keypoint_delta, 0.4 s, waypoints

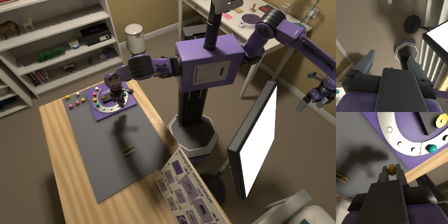R -318 951 716, 1 100 -1, 2 1 100, 24. L 657 754 531, 0 100 0, -98 0 -19, 94. Base. Camera 1060, -2 83 56, 100 3 0

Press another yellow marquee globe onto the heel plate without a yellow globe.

R469505638499501526498500480 L500500500499500500499500500 B500500500
